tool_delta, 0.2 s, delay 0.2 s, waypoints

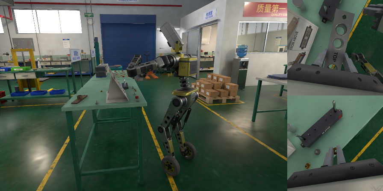R -66 337 1933, -56 78 28, 45 0 90, 11. L -82 272 1717, -10 97 24, 92 0 39, 50. Base. Camera 424, 0 26 96, 100 2 0

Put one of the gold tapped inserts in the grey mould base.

R499501499500500500489 L500501493500501500488 B527501530
